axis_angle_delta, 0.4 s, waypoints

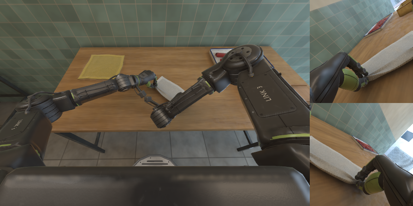R 421 -133 36, 35 -28 -89, 63 -63 45, 0, tips 12 34 125, 24 48 125, 6 52 126, -10 43 56, -22 42 51. L 554 2 35, 28 -33 -90, -64 64 -44, 0, tips 19 -34 125, 25 -49 125, 6 -49 125, -10 -43 56, -22 -42 51. Base. Head 0 57. Camera 93 1 546, 54 0 -84, 0 -100 0

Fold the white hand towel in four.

right position: -0.2 0.2 -0.3; rotation: -0.77 -0.64 0.00 0.7; gripper: 0.0; thumb: 0.5 2.1 -0.7; index: -0.3 -1.0 -0.4; middle: -0.1 -1.0 -0.5; ring: -0.1 0.0 0.0; little: 0.0 0.0 0.0
left position: -0.3 0.2 -0.5; rotation: -0.77 -0.64 0.00 0.7; gripper: 0.0; thumb: -0.2 -2.0 -0.7; index: -0.4 1.0 -0.4; middle: -0.1 0.7 -0.4; ring: 0.0 0.0 0.0; little: 0.1 0.1 0.1
base: 0.0 0.0 0.0
